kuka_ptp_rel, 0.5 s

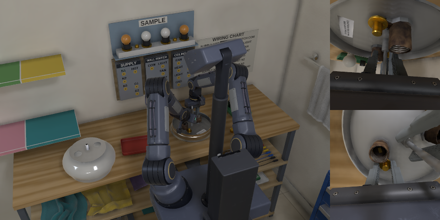R joints -2 49 3 78 -26 57 12, 567 -184 903, 0 0 -100, -11 99 0, 24. L joints -35 54 -6 101 -29 -8 7, 515 -144 922, 46 -55 -70, 77 64 0, 29. Torso joints 532. Base. Camera -819 460 2042, 77 -26 -58, -34 -94 -3

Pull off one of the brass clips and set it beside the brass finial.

R: GRIP(0.0)
L: GRIP(0.4)
